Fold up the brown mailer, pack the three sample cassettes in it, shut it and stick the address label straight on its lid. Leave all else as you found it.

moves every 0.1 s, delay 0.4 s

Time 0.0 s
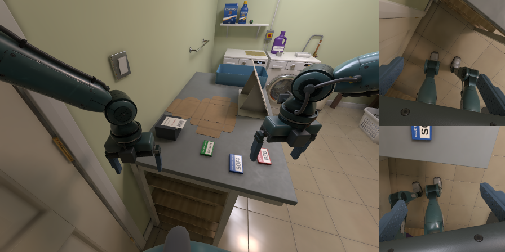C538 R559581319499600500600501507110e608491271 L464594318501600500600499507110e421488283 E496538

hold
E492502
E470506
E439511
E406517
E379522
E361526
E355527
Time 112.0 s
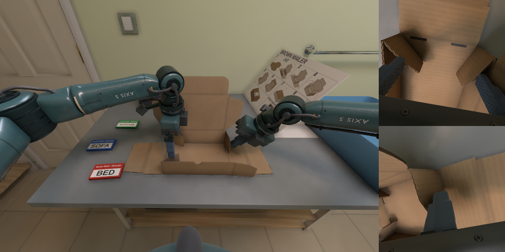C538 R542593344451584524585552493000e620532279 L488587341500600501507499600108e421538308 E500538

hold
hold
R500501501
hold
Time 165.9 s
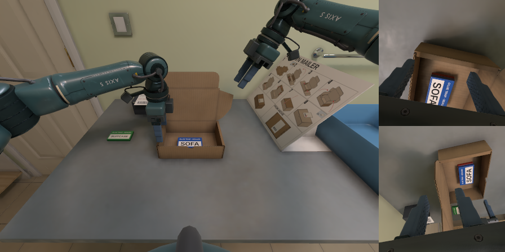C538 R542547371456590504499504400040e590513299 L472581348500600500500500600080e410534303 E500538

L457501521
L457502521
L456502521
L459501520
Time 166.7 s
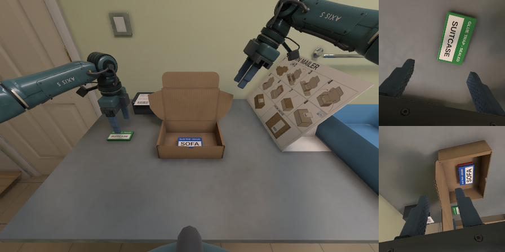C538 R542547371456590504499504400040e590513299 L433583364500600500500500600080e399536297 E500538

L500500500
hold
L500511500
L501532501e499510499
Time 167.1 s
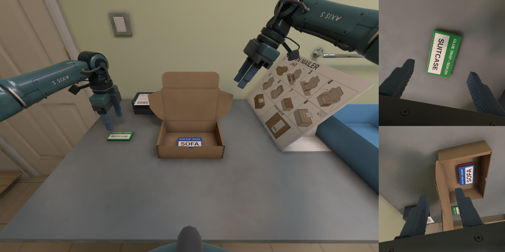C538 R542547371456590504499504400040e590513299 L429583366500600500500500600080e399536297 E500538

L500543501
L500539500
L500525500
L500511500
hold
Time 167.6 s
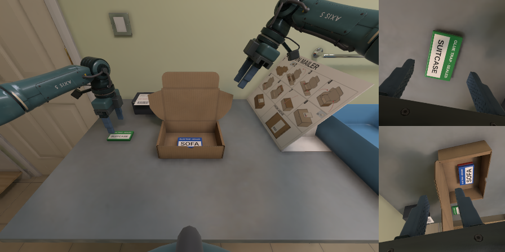C538 R542547371456590504499504400040e589513299 L429592366500600500500500600080e399540297 E500538

hold
hold
hold
L501499500500500499460
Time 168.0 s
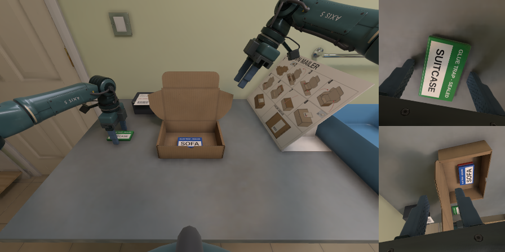C538 R542547371456590504499504400040e589513299 L429601366500600500500500600080e399543297 E500538

L501499500500500499460
L500499500500500500460
L500496500500500500460
L500477501500500500460
L501458500500500500490
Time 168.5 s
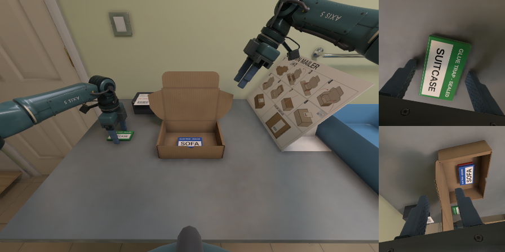C538 R542547371456590504500504400040e589513299 L429601366500600500500500600065e399543297 E500538

L508456496500500500490
L518465491500500500490
L530479485
L540490480
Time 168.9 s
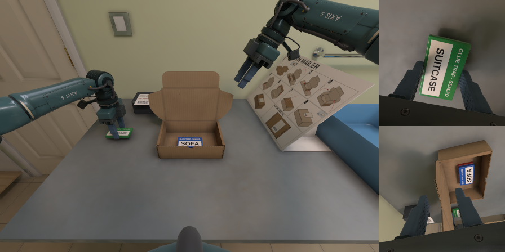C538 R542547371456590504500504400040e589513299 L429591366500600500500500600054e399539297 E500538

L545497478
L547499477
L548499478
L549499481
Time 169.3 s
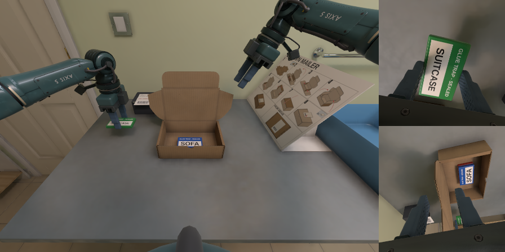C538 R542547371456590504500504400040e589513299 L442581360500600501500499600054e400534298 E500538

L550499486e527495514
L550499492
L550498499
L551498504
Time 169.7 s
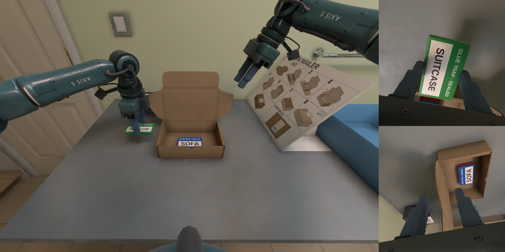C538 R542547371456590504500504400040e589513299 L463580350500600500500500600054e407534302 E500538

L551499507
L548502508
L534517506
L518532503
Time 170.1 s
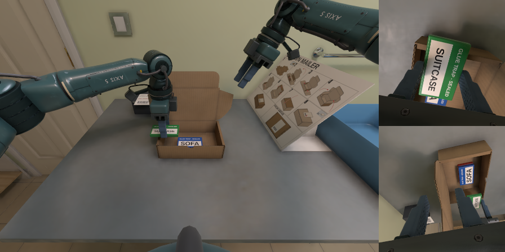C538 R542547371456590504499504400040e589513299 L486579349500600499500501600054e424532308 E500538

L507534502
L502527501
L500516500
hold
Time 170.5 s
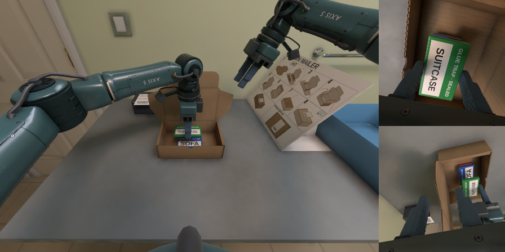C538 R542547371456590504499504400040e589513299 L501587351500600499500501600054e438535311 E500538

hold
hold
R500517504 L499501499500500500516
R500530507 L499499499
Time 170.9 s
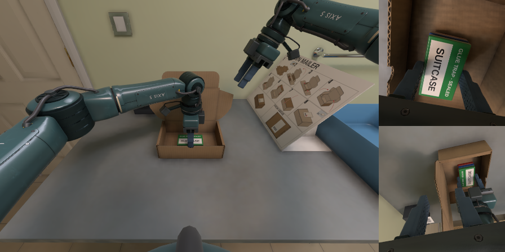C538 R542547371456590504500504400040e589513299 L502594351500600500500500600054e439539311 E500538

R501523506 L500486500500500501500
L500470500
L499465498500499500500
L497469495497496499500
L492477487492488497500
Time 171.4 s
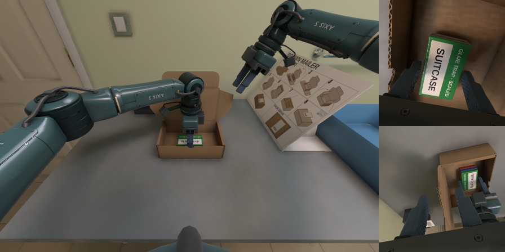C538 R542555372456590503500504400040e590517300 L502593351500600500500500600069e439538311 E500538

L487484478488480496500
L484489473485476495500
L484492472484474494500
L483493471483473494500
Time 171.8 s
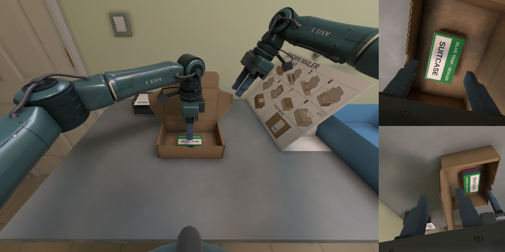C538 R542555373456590504499504400040e590517300 L501579349501600497495503600070e436532310 E500538

L483492471482474495500
L484492472483474495500
L485492472483474494500
L485491473483474494500e460507480
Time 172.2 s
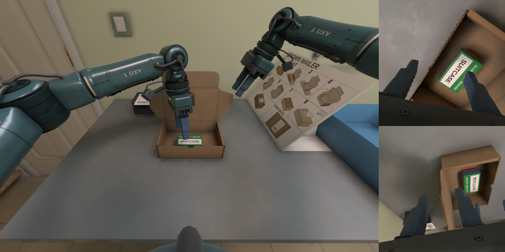C538 R542555373456590504499504400040e590517300 L494574338515596477460527588070e423535308 E500538

L485491474483473494500
L485490478482474494500
L486489484481475494500
L489488494480476495500
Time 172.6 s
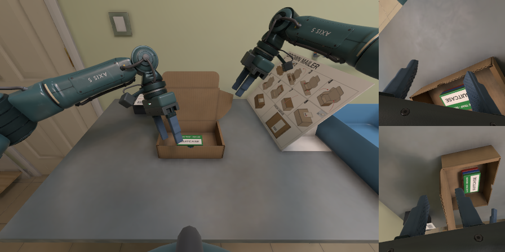C538 R542555373456590504499504400040e590517300 L487571325535586463434550556070e406539301 E500538

L490487504480478495500
L492486516478479494500
L494485526477480493500
L495484534476481493500
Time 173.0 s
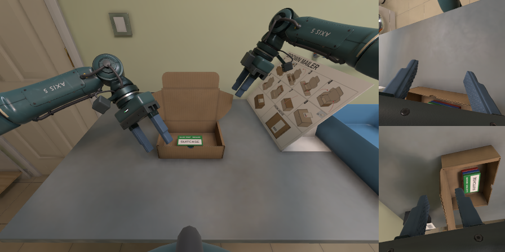C538 R542556373456590504499504400040e590517300 L480566317557571460426566511070e392543291 E500538

L496483539475482493500
L497484541475483493500
L496484542475483493500
L496483543476482492500
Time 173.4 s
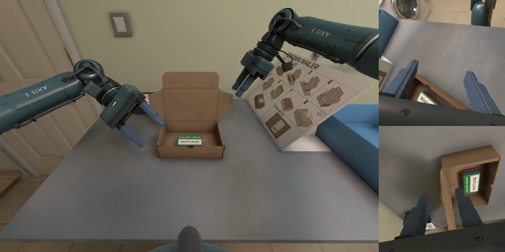C538 R542556373456590504499504400040e590517300 L477559325576550460436568464070e390545290 E500538

L496482543476482492500
L496483543476482493500
L495484544475482493500
L495483545475482493500
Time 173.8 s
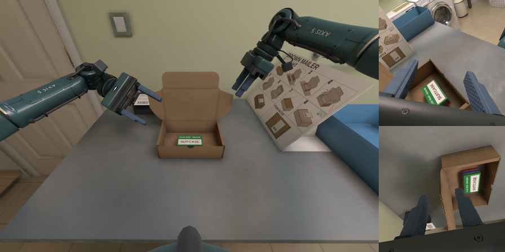C538 R542556373456590504499504400040e590517300 L475552344591526467458552425070e396547294 E500538

L495485543477483493500
L497491526486489496500
L499497508496496499500
hold
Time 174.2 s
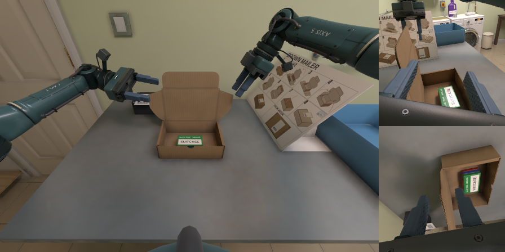C538 R542556373456590504499504400040e590517300 L472544363599506487486521403070e402547298 E500538

hold
hold
hold
R496509501501499501500 L510501500500500500470
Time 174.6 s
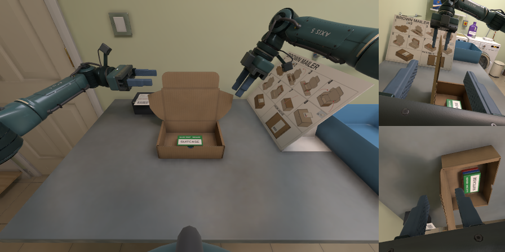C538 R542556373456590504499504400040e590517300 L471541373600500499499504400070e403547299 E500538

R491518502 L520501500
R490522502 L525501500
R490520501 L522500500e505497502
R494512500 L513500500
hold
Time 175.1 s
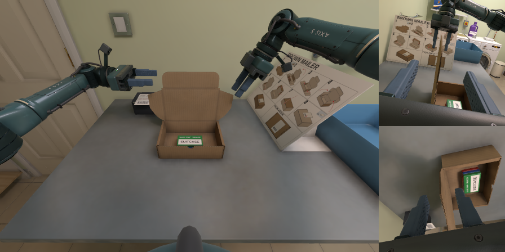C538 R541559373456590504500505400040e590519301 L474541373600500499499504400060e404547300 E500538

L500500500
hold
R500500500500500500460 L500500500500499500460
hold
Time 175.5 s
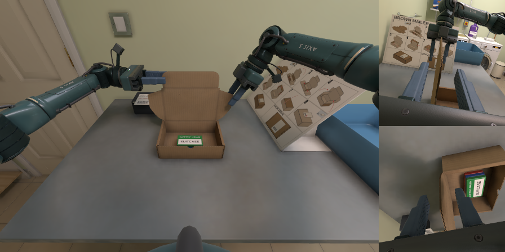C538 R538565373456590504500505400040e590521301 L482541373600500499499504400040e406546301 E500538

R501500500500501499500 L500500499
R501500498 L500500495
R500500495 L500501490503500500500
L499502487518500500500
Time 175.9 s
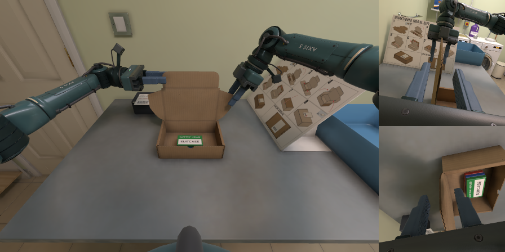C538 R538565373456590504500505400029e590521301 L482541373600500500500504400026e405546301 E500538

L500505487534500500500
L500507488541500500500
L500509488544501500500
L500511490544501500500
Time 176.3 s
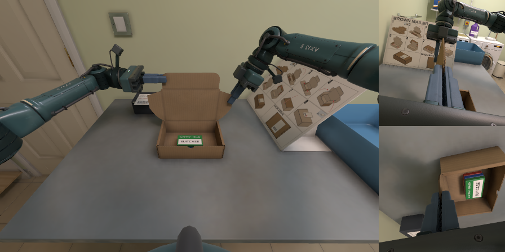C538 R538565372457590505499505400002e591521301 L482541369600500500500517401002e402548298 E500538

L500513492543501500500
L500514493543501499500
L500515494543501499500
L500516497544501500500
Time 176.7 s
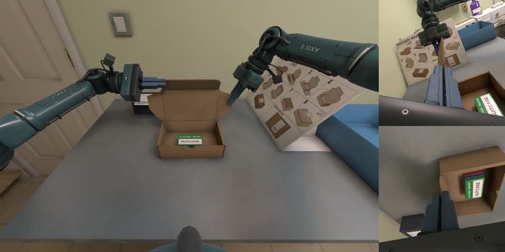C538 R538565372457590505499505400002e591521301 L482544364600501500500572431002e398554295 E500538

L500516499543501500500
L501516502543501500500
L500515503542501500500
L500514504539501500500
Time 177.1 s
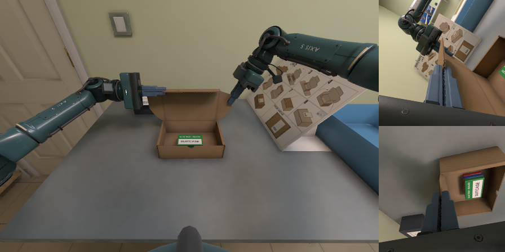C538 R538565372457590505500505400002e591521301 L481549361600500501500599490002e398561292 E500538

L501512505536501500500
L501510507533502501500
L501508507531502501500
L501508507530501501500
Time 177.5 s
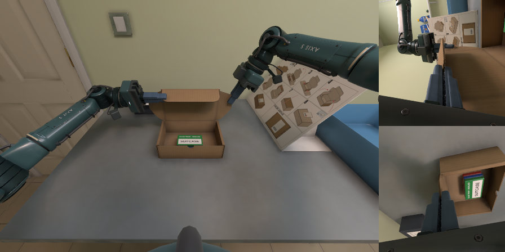C538 R538565372457590505500505400002e591521301 L481555362600500501499586551002e401568292 E500538

L501507505527501501500
L501504500508501501500
L501501495490501501500
L501500495489502500500
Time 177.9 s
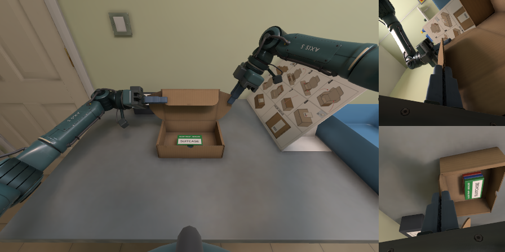C538 R538565372457590505500505400002e591521301 L481559366600500501499553585002e406571294 E500538

L501501497495502500500e498496501
hold
hold
L501498494483501501528
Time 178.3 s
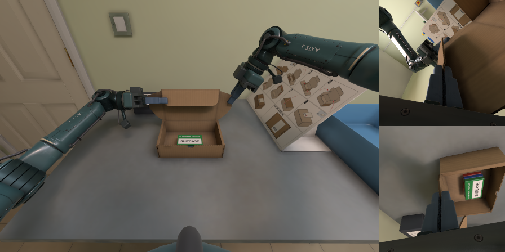C538 R538565372457590505500506400002e592521301 L481559366600500502499553585002e406571294 E500538

L497495491469501501500
L476496494478501500500
L456498499493501501500
L456498502503502506500
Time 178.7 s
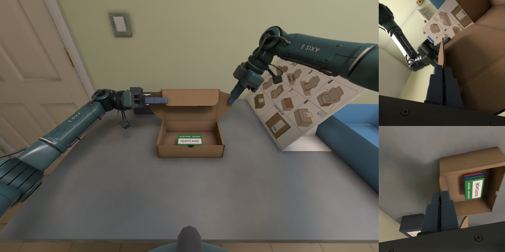C538 R538565372457590505500505400002e592521301 L482558364600500501499562579005e404570293 E500538

L469496502511504512500
L482495503516507518500
L489494505520508522500
L493494506522509524500
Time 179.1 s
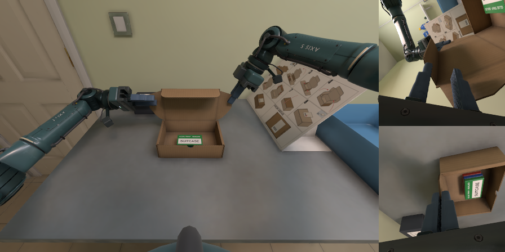C538 R538565372457590505499505400002e591521301 L467557363600504499498574567030e398566291 E500538

L492494507522509525500
L492494508521508525500
L493495508520509525500
L498499507518510526500
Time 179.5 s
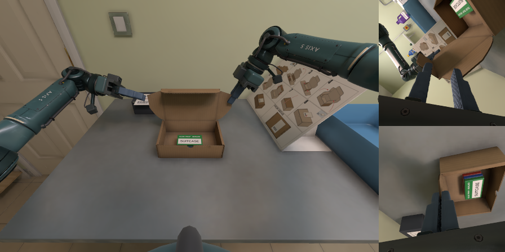C538 R538565372456590505499505400002e591521301 L461555365593536494487548587030e400553296 E500538

L502504507516510527500
L506508506513510526500
L509513505511509524500
L513522504506506516500
